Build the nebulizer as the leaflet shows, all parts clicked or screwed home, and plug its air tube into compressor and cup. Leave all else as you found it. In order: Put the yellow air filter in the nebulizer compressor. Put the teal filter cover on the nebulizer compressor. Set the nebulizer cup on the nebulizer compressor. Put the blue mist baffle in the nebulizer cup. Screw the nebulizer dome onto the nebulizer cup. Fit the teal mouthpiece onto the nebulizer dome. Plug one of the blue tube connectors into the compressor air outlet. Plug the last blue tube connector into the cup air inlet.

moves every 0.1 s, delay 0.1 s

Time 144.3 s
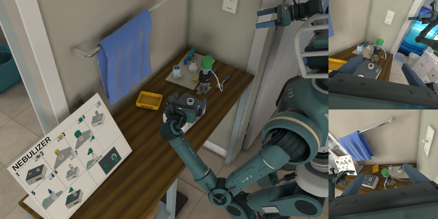C548 R594701561409537518524513596110e685731587 L526744490538518591592490463110e551782406

hold
R498498497
R495496492
R489491486
R485487479
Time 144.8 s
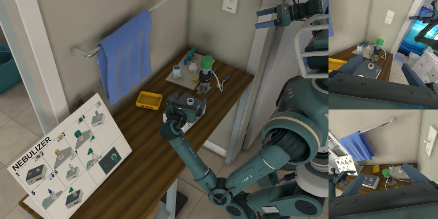C548 R592699558409537518524513596110e682730588 L526744490538518591592490463110e551782406

R482485474
R481484474
R485486478
R489490484
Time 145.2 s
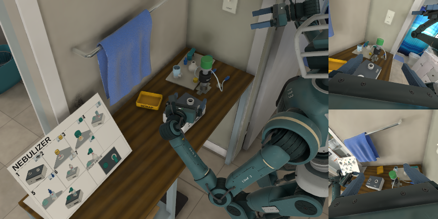C548 R584692548409537518524512596110e660722590 L526744490538518591592490463110e551782406

R494495491
R498498497
hold
hold
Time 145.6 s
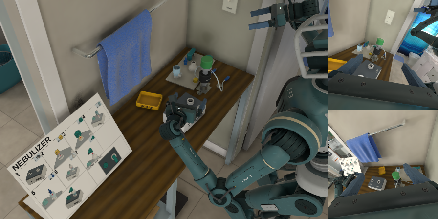C548 R582691544409537519525512596110e652717589 L526744490538518591592490463110e551782406

hold
B500502496
B502508485
B504516471
B505523459
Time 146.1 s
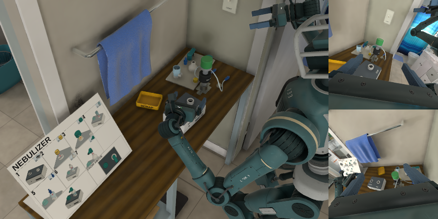C548 R583690545409536521527513595110e654717588 L525744492541518589591490460110e549782407

B506528450
B507530444
B508531441
B508530444
